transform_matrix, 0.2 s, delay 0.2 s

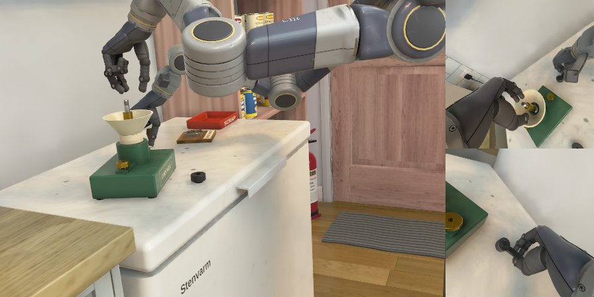R 665 -180 894, 0 0 -100, 100 8 0, 8, tips 15 34 124, 24 57 125, 6 57 125, -10 42 56, -22 42 51. L 607 23 1072, -1 0 -100, -97 26 1, 33, tips 15 -23 124, 24 -71 125, 6 -71 125, -10 -40 67, -22 -39 60. Base. Camera 240 1001 1208, 18 -95 -27, -98 -16 -8
right matrix: -0.076 0.997 -0.003 0.665 0.997 0.076 0.000 -0.180 0.000 -0.003 -1.000 0.894; gripper: 0.008; thumb: 0.015 0.034 0.124; index: 0.024 0.057 0.125; middle: 0.006 0.057 0.125; ring: -0.010 0.042 0.056; little: -0.022 0.042 0.051
left matrix: -0.256 -0.967 -0.008 0.607 -0.967 0.256 -0.003 0.023 0.005 0.007 -1.000 1.072; gripper: 0.033; thumb: 0.015 -0.023 0.124; index: 0.024 -0.071 0.125; middle: 0.006 -0.071 0.125; ring: -0.010 -0.040 0.067; little: -0.022 -0.039 0.060
base: 0.000 0.000 0.000

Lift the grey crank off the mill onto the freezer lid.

right matrix: -0.076 0.997 -0.001 0.665 0.997 0.076 -0.002 -0.182 -0.002 -0.001 -1.000 0.866; gripper: 0.000; thumb: 0.018 0.058 0.115; index: 0.021 0.046 0.120; middle: 0.005 0.047 0.120
left matrix: -0.227 -0.974 0.000 0.624 -0.974 0.227 -0.003 0.025 0.003 0.000 -1.000 1.024; middle: 0.006 -0.070 0.125; little: -0.021 -0.039 0.060
